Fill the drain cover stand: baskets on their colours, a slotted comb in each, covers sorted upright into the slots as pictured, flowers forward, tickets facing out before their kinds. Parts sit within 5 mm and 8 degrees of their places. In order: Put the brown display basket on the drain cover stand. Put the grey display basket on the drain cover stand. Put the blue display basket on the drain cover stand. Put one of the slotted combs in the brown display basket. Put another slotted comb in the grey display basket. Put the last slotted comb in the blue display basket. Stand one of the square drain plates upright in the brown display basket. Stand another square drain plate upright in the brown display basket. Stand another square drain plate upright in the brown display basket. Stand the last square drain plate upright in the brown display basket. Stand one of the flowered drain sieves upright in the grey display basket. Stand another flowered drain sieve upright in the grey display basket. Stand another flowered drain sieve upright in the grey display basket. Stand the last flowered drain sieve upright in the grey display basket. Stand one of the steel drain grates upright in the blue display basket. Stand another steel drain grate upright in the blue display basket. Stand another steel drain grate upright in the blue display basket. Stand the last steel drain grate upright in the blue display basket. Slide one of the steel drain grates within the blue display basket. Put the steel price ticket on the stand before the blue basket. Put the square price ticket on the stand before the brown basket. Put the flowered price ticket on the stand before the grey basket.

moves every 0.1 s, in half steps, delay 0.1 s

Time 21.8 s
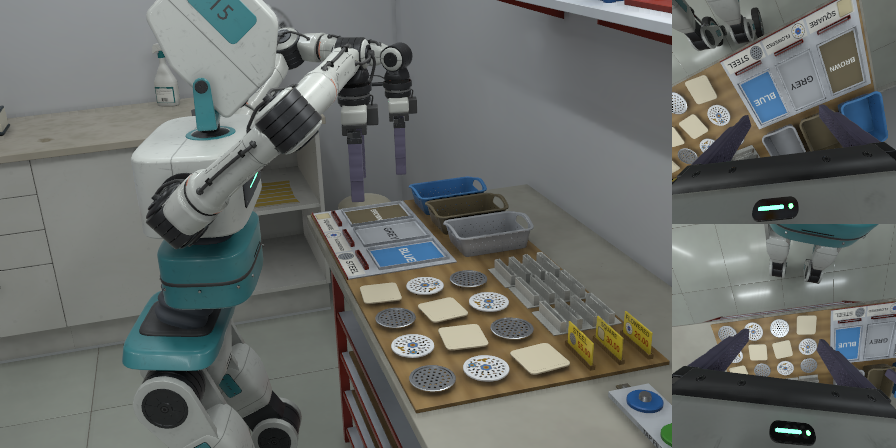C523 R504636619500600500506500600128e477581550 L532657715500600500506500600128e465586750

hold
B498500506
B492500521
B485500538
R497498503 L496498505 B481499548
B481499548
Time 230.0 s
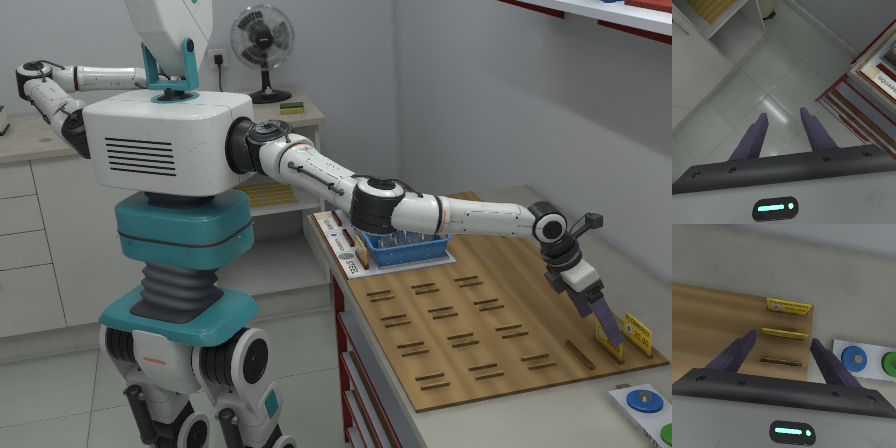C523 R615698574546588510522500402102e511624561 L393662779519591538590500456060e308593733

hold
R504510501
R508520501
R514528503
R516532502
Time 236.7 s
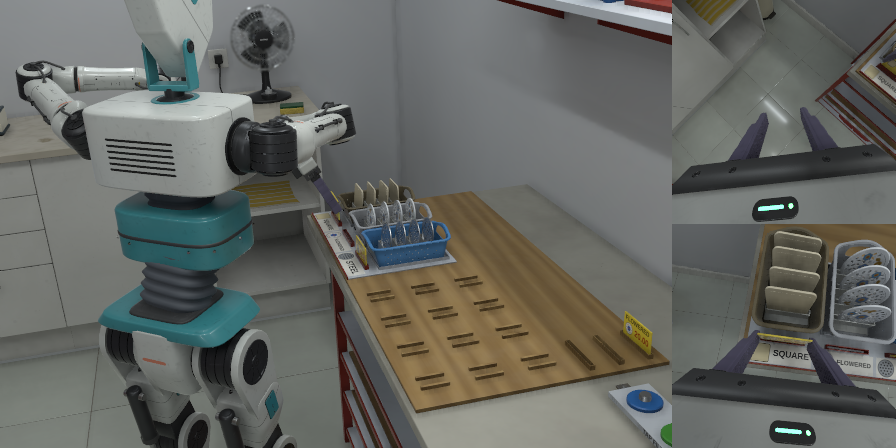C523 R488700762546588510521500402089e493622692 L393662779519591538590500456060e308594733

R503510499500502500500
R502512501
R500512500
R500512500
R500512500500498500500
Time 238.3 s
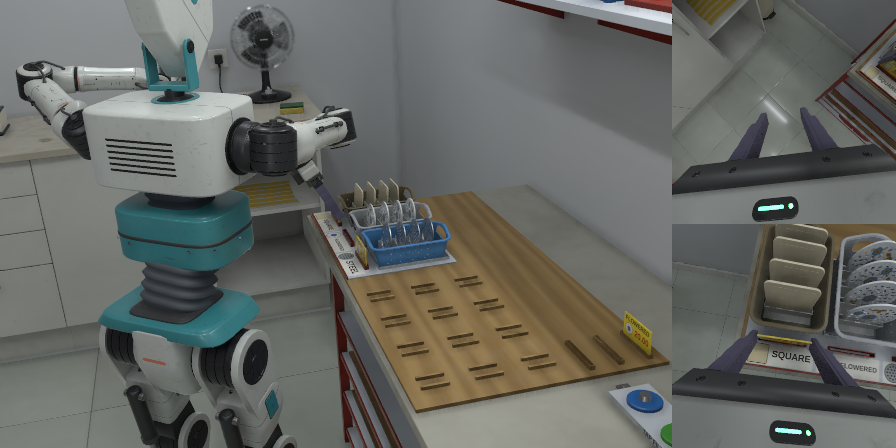C523 R489704762546588511523500403097e494624692 L393662779519591538590500456060e308594733

hold
hold
hold
hold
R494488500
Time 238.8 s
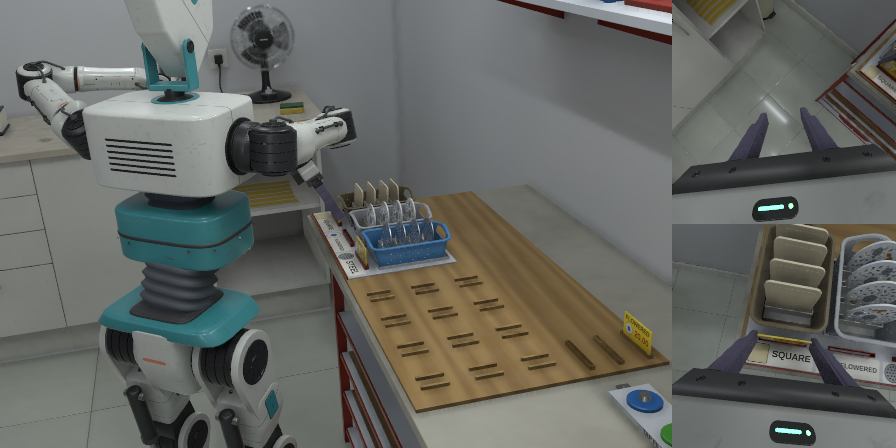C523 R489704762546588511523500403097e494624692 L393662779519591538590500456060e308594733

R486472497
R482456495
R488442493500500500505
R505424481
R524412464
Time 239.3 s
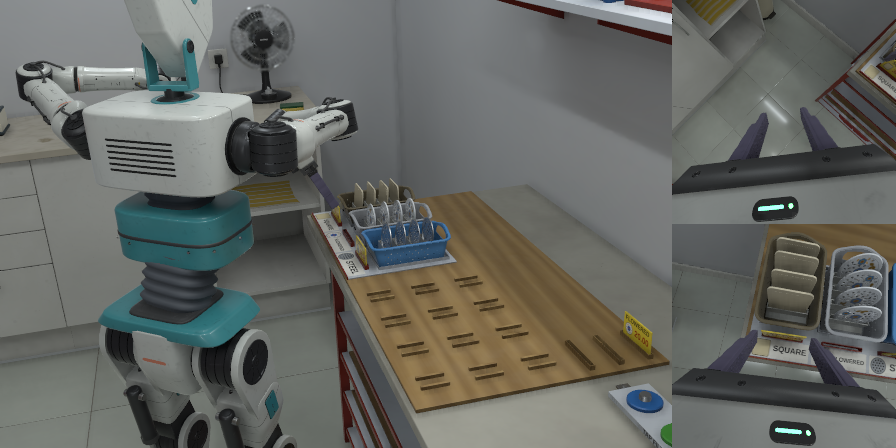C523 R486690760546588512524501403102e497617691 L393662779519591538590500456060e308594733

R548424437499502497500
R564444415
R574470402
R578488397498500499500e589480412
R579502395e577486410
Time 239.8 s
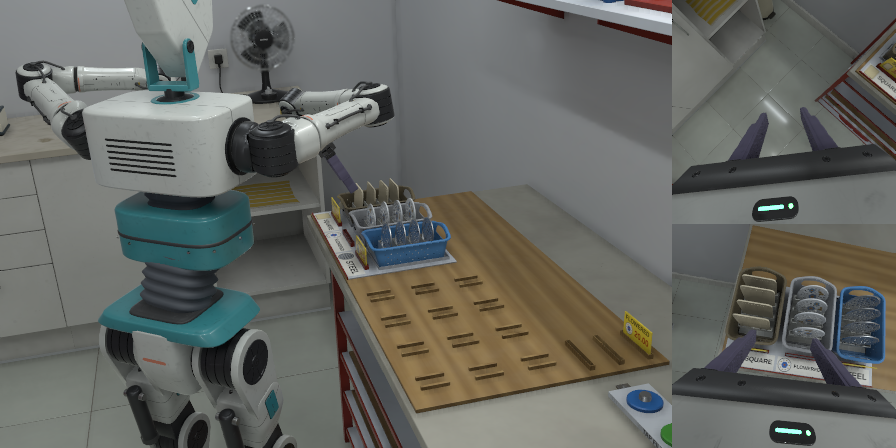C523 R503677738547588512524501403102e520608673 L393662779519591538590500456060e308594733

R578508397499502497500
R578514397
R579516395
R579514395
R578514397499502497500
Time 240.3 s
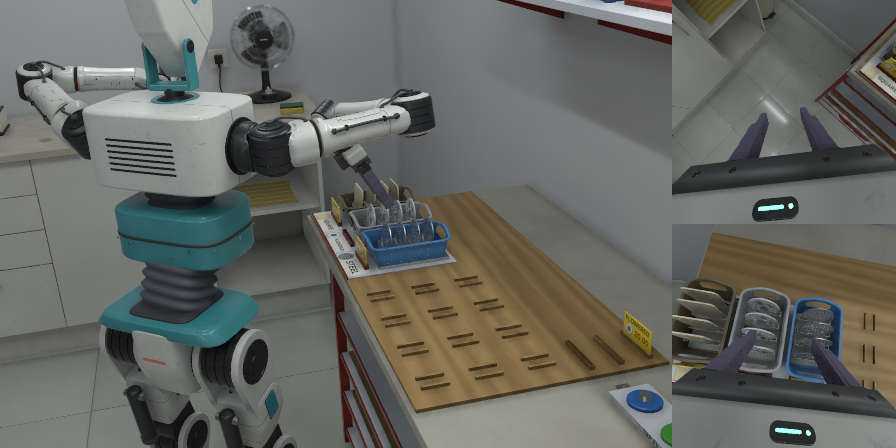C523 R525680710548587512523501403102e537609643 L393662779519591538590500456060e308594733

R577514399
R576514396
R576514396499500497500
R578514397
R578514397499502497500
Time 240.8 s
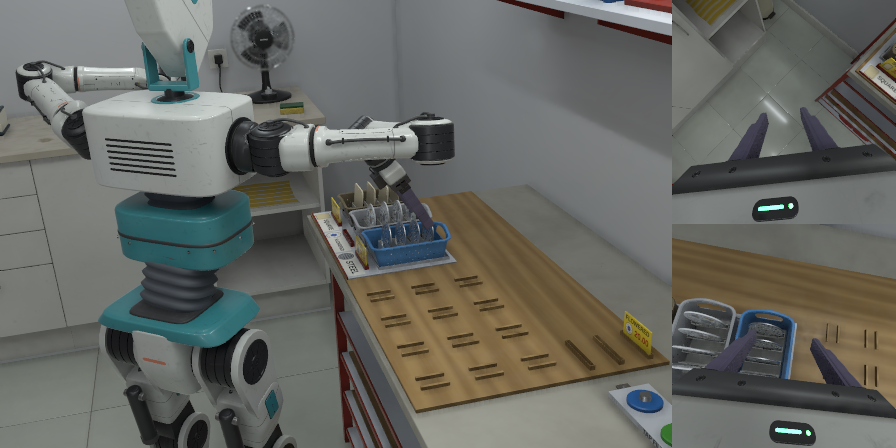C523 R546684683549586512523501403102e539613605 L393662779519591538590500456060e308594733

R578512397
R575512398e444514382
R575512398499502497500e438518393
R575514398
R577514399
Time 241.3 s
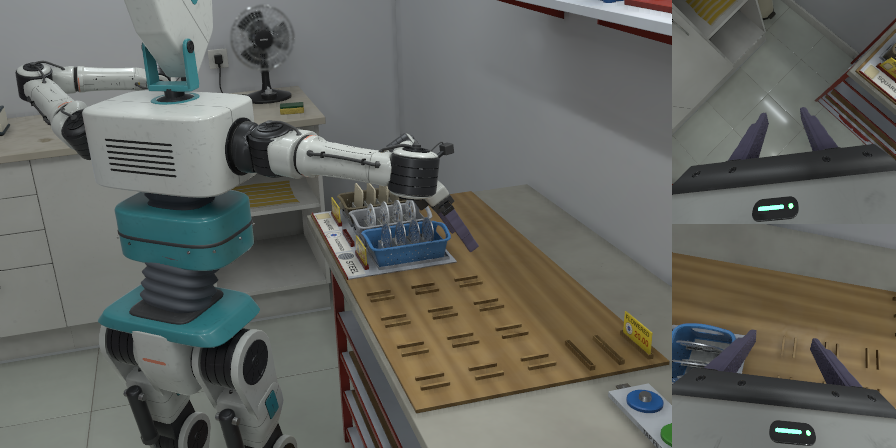C523 R568687655551585512522500402102e525617574 L393662779519591538590500456060e308594733

R578514397501500498500
R578512397501500496500e443506446
R578512397e452506458
R575512398e464502471
R575512398499500497500e472500479
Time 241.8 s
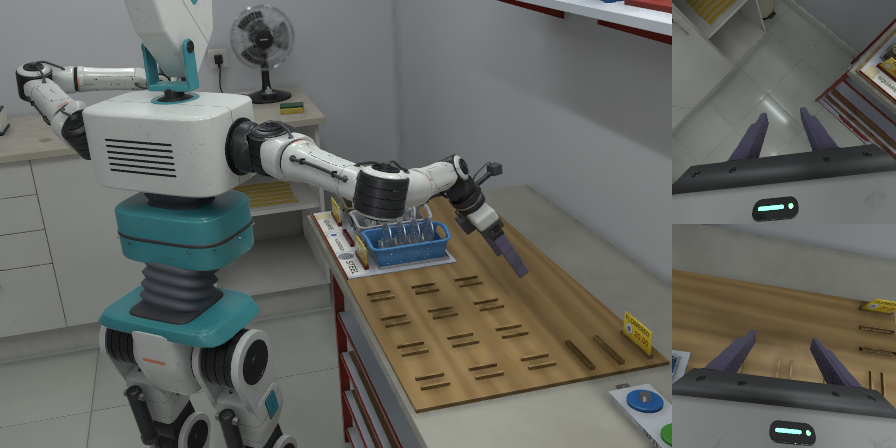C523 R589691628552585512522501402102e511618560 L393662779519591538590500456060e308594733

R577512399e482502487
R577512399499502497500e493502495
R575514398499502497500e500500500
R575514398e512506509
R577512399499500497500e520512516
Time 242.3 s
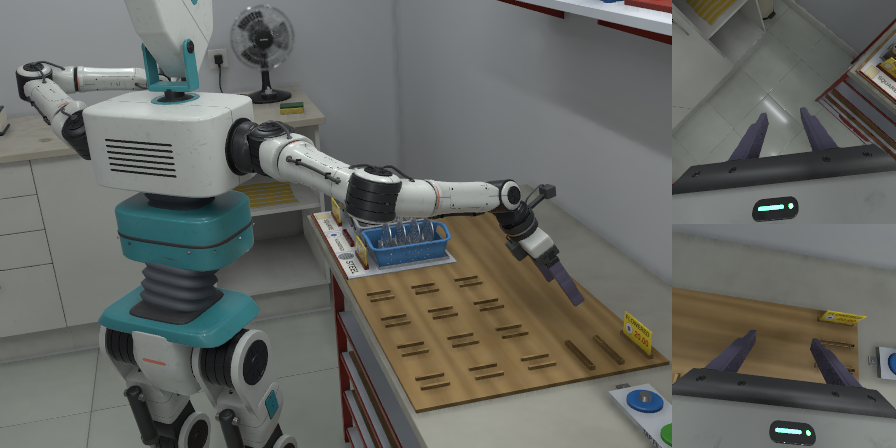C523 R611695600553584512521500402102e510619559 L393662779519591538590500456060e308594733

R576514401e527518523
R570516405499500497500e535524531
R556514425
R541510447499500497500
R524508471
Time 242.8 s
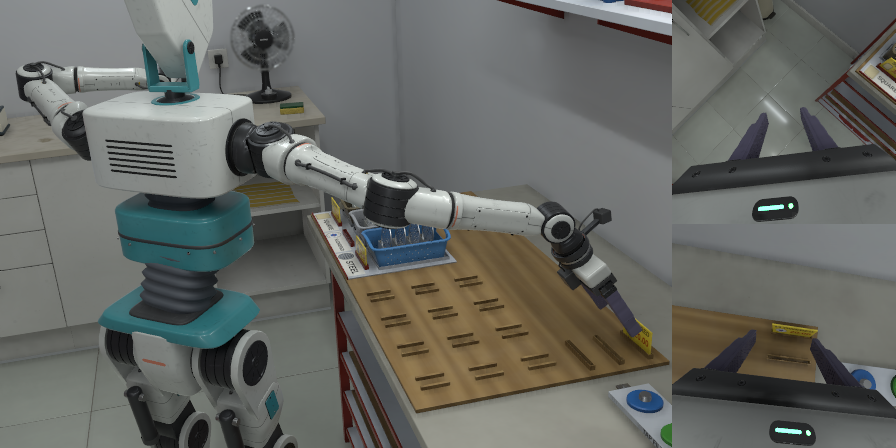C523 R628698578554583512522500402102e518624567 L393662779519591538590500456060e308594733

R511504489
hold
hold
hold
R506510500
